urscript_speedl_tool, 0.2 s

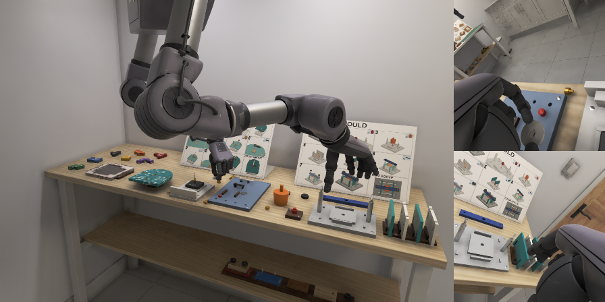R 293 290 746, 11 99 8, 79 -14 60, 96, tips 15 -12 123, 26 105 124, 5 106 125, -16 106 122, -40 102 103. L -24 450 1139, 1 100 -3, -42 3 91, 13, tips 15 -26 108, 22 -64 109, 5 -44 64, -12 -41 58, -27 -39 53. Base. Camera 511, 1 28 96, 100 -2 0

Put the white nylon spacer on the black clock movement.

speedl(in_tool([0.000, 0.000, 0.000, 0.00, 0.00, 0.00]), a=5) # right
rq_move(0) # right
set_thumb([0.000, 0.000, 0.000]) # right
set_index([0.000, 0.000, 0.000]) # right
set_middle([0.000, 0.000, 0.000]) # right
set_ring([0.000, 0.000, 0.000]) # right
set_little([0.000, 0.000, 0.000]) # right
speedl(in_tool([0.140, 0.131, -0.080, -0.01, 0.01, 0.11]), a=5) # left
rq_move(255) # left
set_thumb([0.000, 0.000, 0.000]) # left
set_index([0.000, 0.000, 0.000]) # left
set_middle([0.000, 0.000, 0.000]) # left
set_ring([0.000, 0.000, 0.000]) # left
set_little([0.000, 0.000, 0.000]) # left
set_base([0.000, 0.000, 0.00])
